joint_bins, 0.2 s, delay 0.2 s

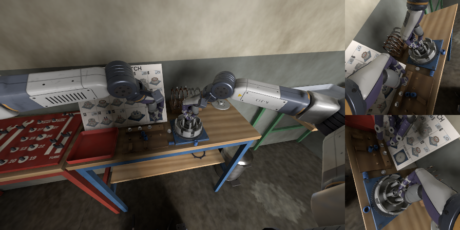R joints 93 57 -87 113 -97 59 -162, 534 -166 925, 0 0 -100, 75 66 0, 0, tips 16 42 121, 18 52 122, 7 44 64, -10 41 57, -21 41 53. L joints 107 29 -94 109 80 -61 44, 511 -18 978, 0 0 -100, -75 67 0, 3, tips 15 -33 125, 16 -60 125, 7 -44 75, -10 -40 66, -21 -39 60. Torso joints 586. Base. Camera 133 -15 1306, 74 -13 -65, -18 -98 0

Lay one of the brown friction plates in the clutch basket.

128 128 129 129 125 128 134 12 127 127 128 128 128 128 128 127 127 128 128 128 128 128 128 128 128 128 128 128 128 128 9 128 128 128 128 128 128 128 128 128 128 128 128 128 128 128 128 128 128 128
